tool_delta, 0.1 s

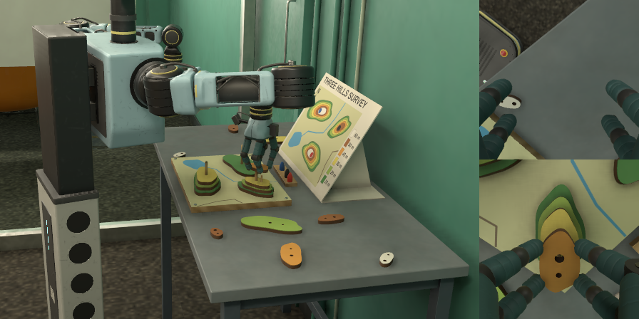R 69 605 1645, 0 100 0, 59 0 81, 25, tips 19 -20 130, 19 20 130, -19 21 130, -19 -21 131. L -203 555 2080, 0 100 0, 40 0 92, 82, tips 19 49 131, 19 -49 131, -19 -49 131, -19 49 131. Base. Camera 1521, 1 34 94, 100 -3 0

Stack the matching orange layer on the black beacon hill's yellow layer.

R500500506500500500485t500512496i500479492m500478491r500522492 L500500500500500500501t500501501i500500500m500500500r500500500 B500500500
